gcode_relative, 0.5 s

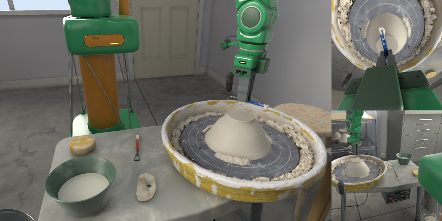R 649 400 702, 0 0 -100, 56 -83 0, 10. Camera 1195 17 966, -86 24 -44, 26 96 1

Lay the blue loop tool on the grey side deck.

G91 G1 X-3.6 Y-46.1 Z-2.0 A0.0 B0.0 C-1.9 S0.1
